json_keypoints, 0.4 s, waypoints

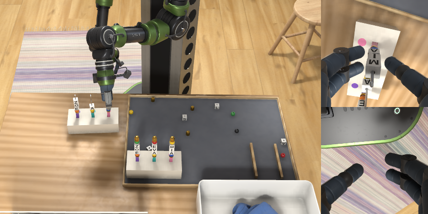R 73 -199 505, 0 0 -100, 100 0 0, 27, tips 0 -23 145, 12 22 147, -12 22 147. L 515 223 939, 0 0 -100, 65 76 0, 26, tips 0 22 145, 12 -21 147, -12 -21 147. Base. Camera 1283 1043 2102, -54 -42 -73, -63 78 2
{"right": {"points": [73.1, -198.3, 625.3, 49.6, -199.0, 505.3, 97.0, -198.8, 505.4], "thumb": [0.0, -22.9, 145.5], "index": [11.5, 21.6, 146.7], "middle": [-11.5, 21.6, 146.7]}, "left": {"points": [515.5, 223.7, 1059.2, 530.2, 240.6, 939.1, 500.6, 206.1, 939.3], "thumb": [0.0, 21.8, 145.3], "index": [11.5, -20.8, 147.0], "middle": [-11.5, -20.9, 146.7]}, "base": [0.0, 0.0, 0.000]}

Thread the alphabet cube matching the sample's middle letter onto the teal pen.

{"right": {"points": [73.2, -198.2, 625.3, 49.8, -199.0, 505.3, 97.0, -198.9, 505.3], "thumb": [0.0, -23.1, 145.6], "index": [11.5, 21.2, 147.1], "middle": [-11.5, 21.2, 147.1]}, "left": {"points": [519.1, 235.0, 1137.3, 538.4, 247.3, 1017.3, 512.2, 210.0, 1017.9], "index": [11.5, -21.0, 147.0], "middle": [-11.5, -21.0, 146.6]}, "base": [-0.1, -0.2, 0.000]}
